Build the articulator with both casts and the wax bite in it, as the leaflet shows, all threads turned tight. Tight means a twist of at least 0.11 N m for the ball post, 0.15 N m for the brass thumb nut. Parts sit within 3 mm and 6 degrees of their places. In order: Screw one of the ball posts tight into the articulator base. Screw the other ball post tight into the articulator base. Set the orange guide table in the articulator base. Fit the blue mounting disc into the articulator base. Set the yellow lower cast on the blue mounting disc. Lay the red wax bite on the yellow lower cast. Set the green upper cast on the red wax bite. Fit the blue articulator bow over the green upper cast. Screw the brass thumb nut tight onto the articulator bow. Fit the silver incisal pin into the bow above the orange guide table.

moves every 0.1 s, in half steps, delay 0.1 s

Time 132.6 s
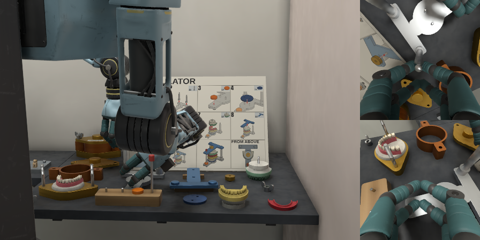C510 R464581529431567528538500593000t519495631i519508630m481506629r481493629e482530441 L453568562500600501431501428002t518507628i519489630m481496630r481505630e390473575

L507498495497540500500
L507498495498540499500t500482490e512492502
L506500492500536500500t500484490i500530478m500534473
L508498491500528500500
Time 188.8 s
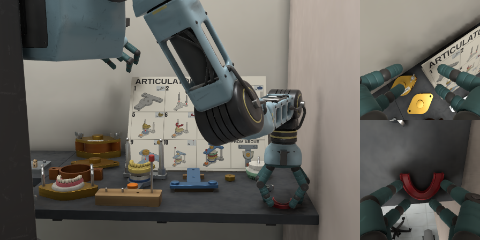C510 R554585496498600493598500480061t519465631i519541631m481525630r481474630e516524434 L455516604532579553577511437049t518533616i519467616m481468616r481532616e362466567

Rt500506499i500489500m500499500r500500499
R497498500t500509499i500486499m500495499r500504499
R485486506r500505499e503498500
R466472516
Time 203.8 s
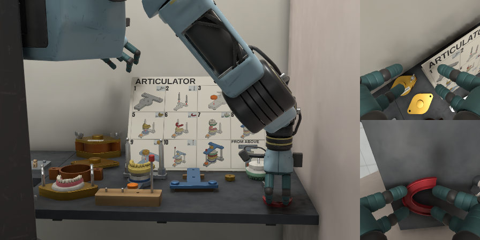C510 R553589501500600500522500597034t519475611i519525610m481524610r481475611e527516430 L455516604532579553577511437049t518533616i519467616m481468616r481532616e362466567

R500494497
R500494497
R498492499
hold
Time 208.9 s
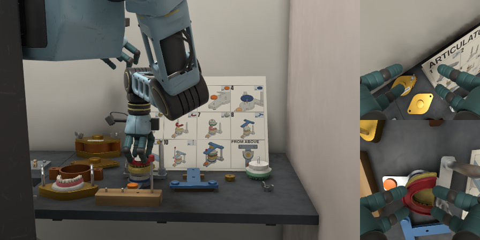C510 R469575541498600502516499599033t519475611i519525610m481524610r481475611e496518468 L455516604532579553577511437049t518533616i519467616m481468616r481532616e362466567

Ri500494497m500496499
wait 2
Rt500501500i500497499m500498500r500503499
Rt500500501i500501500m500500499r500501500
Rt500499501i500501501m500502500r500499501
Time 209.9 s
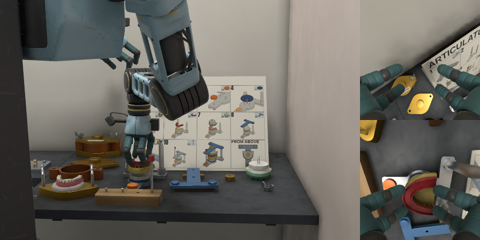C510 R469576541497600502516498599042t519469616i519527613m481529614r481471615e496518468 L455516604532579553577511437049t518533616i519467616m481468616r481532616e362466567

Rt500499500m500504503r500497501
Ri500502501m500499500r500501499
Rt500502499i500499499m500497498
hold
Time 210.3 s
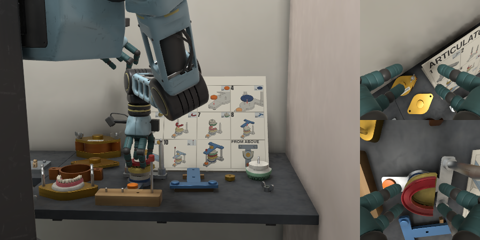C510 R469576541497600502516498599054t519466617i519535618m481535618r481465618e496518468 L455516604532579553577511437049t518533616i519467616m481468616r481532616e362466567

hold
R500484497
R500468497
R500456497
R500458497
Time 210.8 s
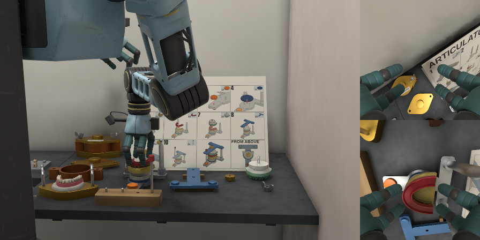C510 R469574541498600502516498599051t519466617i519534617m481534617r481466617e496518468 L455516604532579553577511437049t518533616i519467616m481468616r481532616e362466567

R500470497
hold
hold
hold
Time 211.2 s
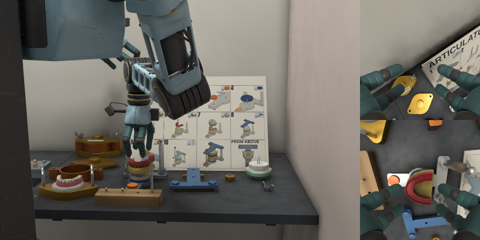C510 R469569541497600502516498599051t519466617i519534617m481534617r481466617e497518468 L455516604532579553577511437049t518533616i519467616m481468616r481532616e362466567

hold
Rt500498501i500501501m500502501r500499501
Rt500491508i500509508m500509508r500491508
Rt500479513i500521513m500521513r500479513
Rt500473512i500524513m500524513r500476513
Rt500477507i500521508m500521509r500479508
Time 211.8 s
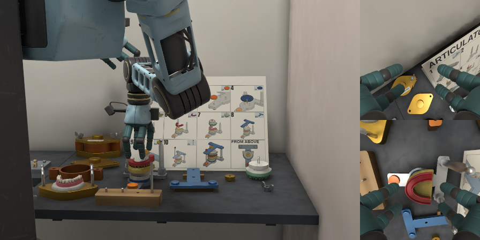C510 R469569541498600502516498599068t519457624i519542624m481541623r481459624e497518468 L455516604532579553577511437049t518533616i519467616m481468616r481532616e362466567

Ri500516503m500516503r500484503
Ri500509500r500491500
hold
hold
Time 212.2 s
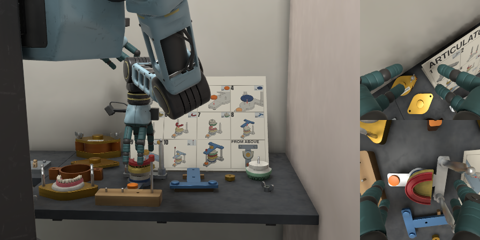C510 R469569541498600502516498599112t519434631i519565631m481564631r481436632e497518468 L455516604532579553577511437049t518533616i519467616m481468616r481532616e362466567

R508488512503502500500t500512500i500488500m500488500r500512500
R518478528503506500500m500488500
R539468553507516501500i500488500m500489500r500511500
R562466566509526502500t500510499i500490499m500490499r500510499
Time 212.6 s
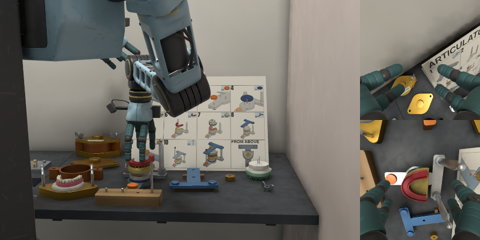C510 R471567544498600503518497598095t519445632i519556632m481556632r481444632e497517469 L455516604532579553577511437049t518533616i519467616m481468616r481532616e362466567

R588472557513540503500t500510500i500489500m500489500r500511500
R607480536517552504500t500511500i500490500m500489500r500511500
R620490511521560507500t500502500i500495500m500495500r500504500
R623496495522564508500t500506500i500490500m500490500r500510500
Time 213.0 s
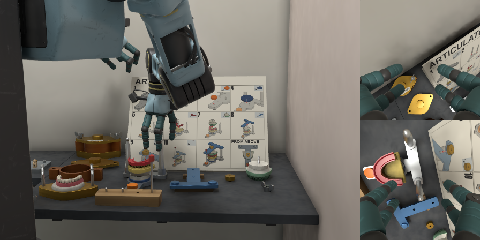C510 R488562554497599512544490589072t519456631i519544631m481545631r481456631e502514471 L455516604532579553577511437049t518533616i519467616m481468616r481532616e362466567

R625500486521564509500t500501500i500498500m500499500r500501500
R625502483521564512500t500505500i500494500m500493500r500507500
R625502483521564515500t500500499i500502500m500501500r500499500
R625504483520564516500e534514453
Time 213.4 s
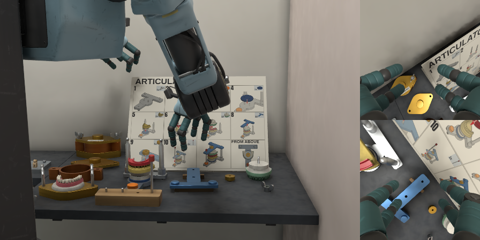C510 R506562552497597523571486569065t519459631i519540631m481540631r481460631e507517464 L455516604532579553577511437049t518533616i519467616m481468616r481532616e362466567

R625506483520562516500t500499500
R625510481520560519500
R626516476519556521500
R627522472519552521500
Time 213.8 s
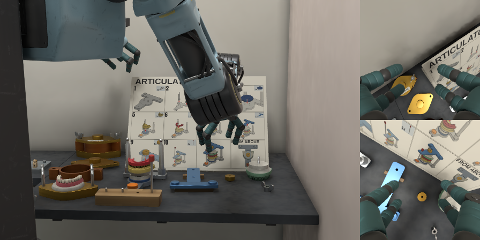C510 R529564550497593537593490535068t519458631i519542631m481542631r481459631e512520455 L455516604532579553577511437049t518533616i519467616m481468616r481532616e362466567

R623528469516548518500
R615532470514542517500
R586536477510530513500
R555538483506518508500
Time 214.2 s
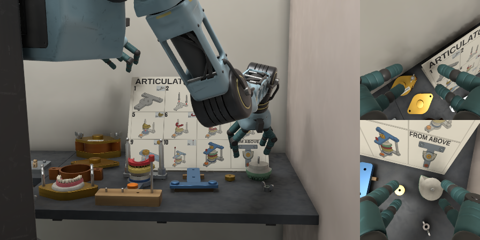C510 R548569546497589545599498510068t519458631i519542631m481542631r481459631e516520452 L455516604532579553577511437049t518533616i519467616m481468616r481532616e362466567

R525528492505510504500
hold
hold
hold
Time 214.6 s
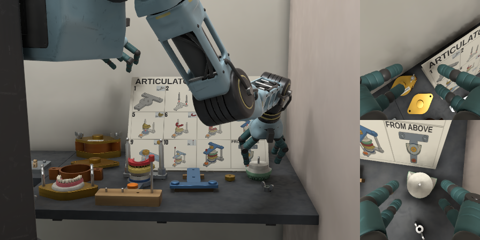C510 R551573545497588547600500506068t519458631i519542631m481542631r481459631e516520452 L455516604532579553577511437049t518533616i519467616m481468616r481532616e362466567

hold
R500512497
R498524496
R498536496500502500500
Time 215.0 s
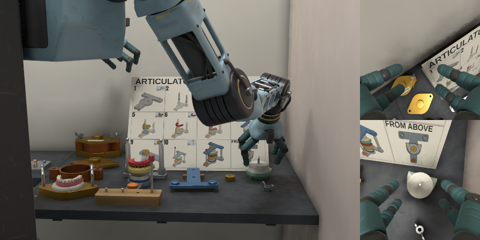C510 R551574545497588547600500506068t519458631i519542631m481542631r481459631e516520452 L455516604532579553577511437049t518533616i519467616m481468616r481532616e362466567

R498540496
R500540497
R500532497
R500520497
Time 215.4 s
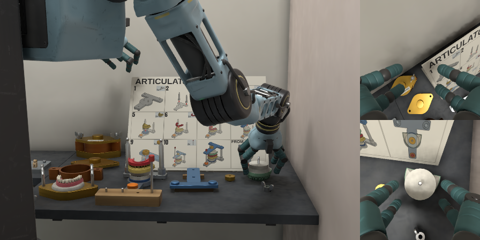C510 R551580545498588547600500505068t519458631i519542631m481542631r481459631e515520453 L455516604532579553577511437049t518533616i519467616m481468616r481532616e362466567

hold
hold
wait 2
Rt500512500i500489500m500489500r500511500
hold
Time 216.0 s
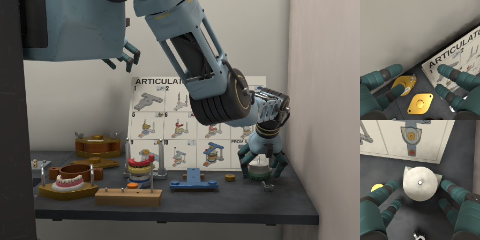C510 R551582545498588547600500505068t519458631i519542631m481542631r481459631e514520453 L455516604532579553577511437049t518533616i519467616m481468616r481532616e362466567

Rt500512500i500489500m500489500r500511500
Rt500502499i500497499m500497499r500503499
Rt500505498i500490498m500492498r500508498
Rt500510497i500482496m500485496r500515496
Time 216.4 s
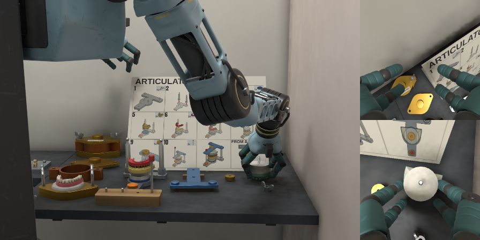C510 R551582545498588547600500505051t519468631i519535632m481531631r481469631e514520453 L455516604532579553577511437049t518533616i519467616m481468616r481532616e362466567

Rt500513498i500479496m500483496r500517496
Rt500515497i500477495m500484496r500516496
Rt500516497i500476494
hold
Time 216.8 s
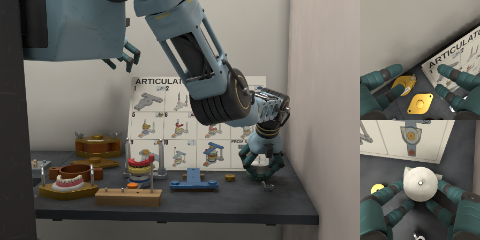C510 R551582545498588547600500505048t519469631i519533631m481516628r481484628e514520453 L455516604532579553577511437049t518533616i519467616m481468616r481532616e362466567

Rt500514497i500478495m500499500r500501500
Rt500512498i500482497m500504502r500496502
Rt500509499i500486498m500508503r500492503
Rt500507499i500488498m500510503r500490503
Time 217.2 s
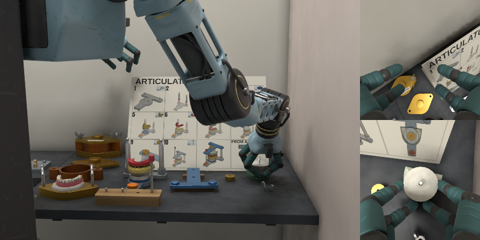C510 R551582545498588547600500505048t519469631i519533631m481512627r481488627e514520453 L455516604532579553577511437049t518533616i519467616m481468616r481532616e362466567

R497496497t500506500i500490499m500510503r500490503
R485482496t500507499i500489498m500505501r500494501
R469466493t500510498i500484497m500498499r500502499
R444444490t500515497i500477495m500489497r500511497
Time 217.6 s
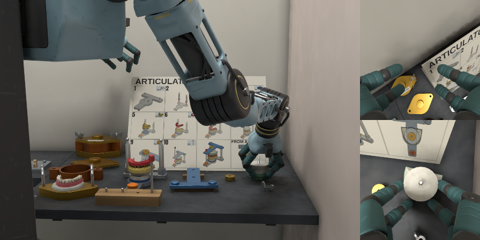C510 R550582545498588547600500505049t519469631i519534631m481522630r481478630e514520453 L455516604532579553577511437049t518533616i519467616m481468616r481532616e362466567

R417428484500498500500t500515497i500475494m500488496r500512496
R399414482
R388408478500496500500t500512498i500480496m500499500r500500499
R384406477t500509498i500484497m500507502r500493502e469518472
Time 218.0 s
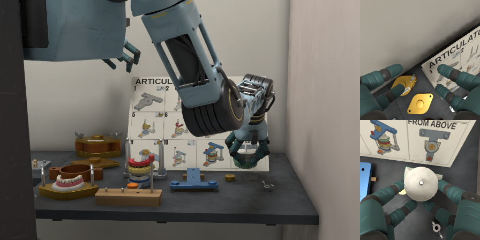C510 R539571543498588547600499506048t519470631i519534631m481512627r481488627e510524447 L455516604532579553577511437049t518533616i519467616m481468616r481532616e362466567

R383406479t500507499i500487498m500511503r500490503
R383408479499496502500t500506499i500490498m500511502r500490503
R380410479t500505499i500491499m500508502r500492502
R376416478499496502500t500509498i500485497m500500501r500499500
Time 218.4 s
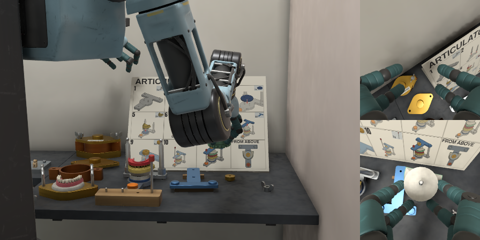C510 R520556540498588547600499507049t519469631i519534631m481520629r481481629e504527442 L455516604532579553577511437049t518533616i519467616m481468616r481532616e362466567

R371424477t500513498i500478496m500491498r500508498
R366444478500496503500t500515497i500475494m500487496r500513496
R362468479i500475494
R366512486500496503500t500513497i500478495m500496499r500504499
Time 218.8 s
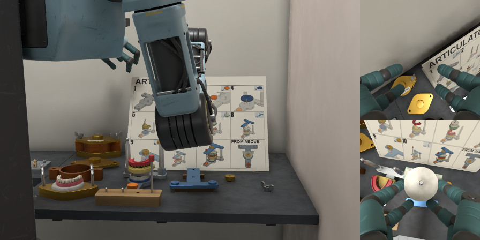C510 R499544537497588547600499508048t519470631i519534631m481517628r481483628e497529443 L455516604532579553577511437049t518533616i519467616m481468616r481532616e362466567

R377552492500496500500t500510498i500483497m500504502r500495502
R392582499t500508499i500487498m500510503r500491503e462506477
R409592503500494500500t500506499i500489498m500511503r500489503
R436584502t500505500i500491499m500509502r500491502
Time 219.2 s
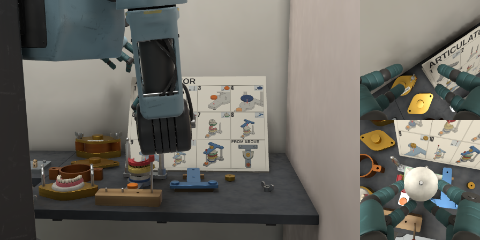C510 R477551536496589546599499510049t519469631i519534631m481517629r481483629e487531439 L455516604532579553577511437049t518533616i519467616m481468616r481532616e362466567

R460568501i500490499
R480542496t500509498i500485497m500498499r500502499
R493520496t500514497i500478495m500490497r500510497
Rt500516496i500475494m500487496r500513496
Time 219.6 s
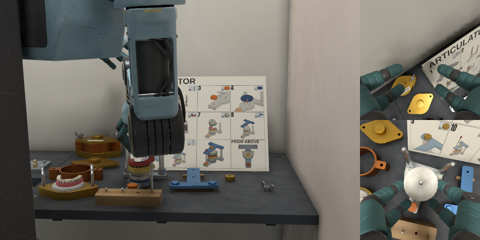C510 R470561537495589546599499512049t519469632i519534631m481523630r481477630e486531438 L455516604532579553577511437049t518533616i519467616m481468616r481532616e362466567

hold
Rt500513497i500479495m500497499r500503499
Rt500509498i500483497m500505502r500495502
R500500497502500501500t500506499i500488498m500511503r500489503
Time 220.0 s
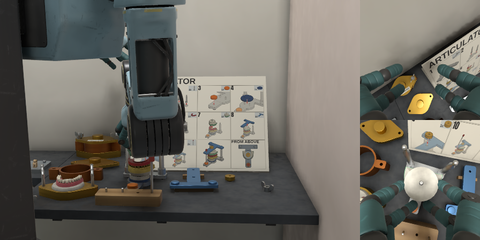C510 R470562537495588546599499512048t519470631i519534631m481512627r481488626e485531437 L455516604532579553577511437049t518533616i519467616m481468616r481532616e362466567

R500502497504500501500t500505499i500490498m500511503r500488503
R498502496506502499500t500504500i500491499m500509502
R499502494507502498500t500507499i500488498m500502501r500497501
R499504494507502498500t500511498i500481497m500494499r500506499
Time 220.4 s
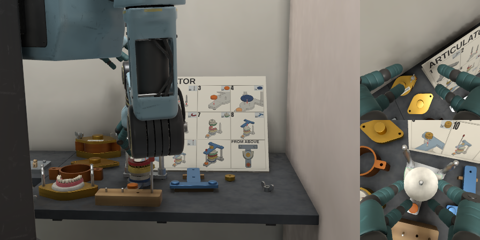C510 R470563537495588548599499512049t519469631i519534631m481522630r481478629e485531437 L455516604532579553577511437049t518533616i519467616m481468616r481532616e362466567

R500506497t500516496i500476494m500487496r500513496
R500508497504500498500i500475494m500487496r500513496
R500510497i500476494m500492497
R500510497t500512498i500480496m500501501r500499501
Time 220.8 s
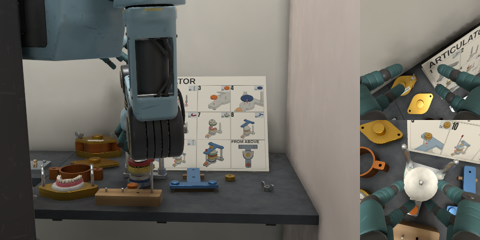C510 R469564537496586550599498511048t519470631i519534631m481514628r481486627e485531435 L455516604532579553577511437049t518533616i519467616m481468616r481532616e362466567

R500510497t500510498i500484497m500508502r500493502
R500508497t500508499i500487498m500511503r500490503
R501508496t500506499i500489498r500490502
R501506496i500490499m500507502r500492503
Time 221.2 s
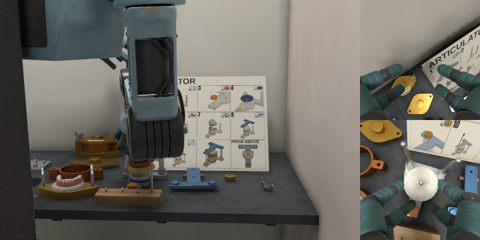C510 R469566537496586550599497511048t519469631i519534631m481517629r481484628e485531434 L455516604532579553577511437049t518533616i519467616m481468616r481532616e362466567

Rt500509499i500485498m500499500r500499501
R500502497t500513498i500479496m500492498r500507499
Rt500516497i500474494m500487496r500513496
Rt500515497i500475494
